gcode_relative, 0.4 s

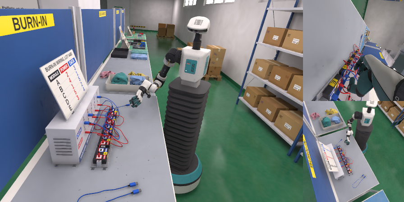R 406 -340 950, 62 -60 -51, 66 75 -6, 13, tips 17 27 107, 18 67 108, 6 43 74, -10 40 66, -21 39 60. Base. Camera 1471 335 1619, -81 -38 -44, -45 89 8

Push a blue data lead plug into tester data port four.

G91 G1 X-25.7 Y-10.3 Z-28.3 A6.6 B23.2 C-3.2 S13.7
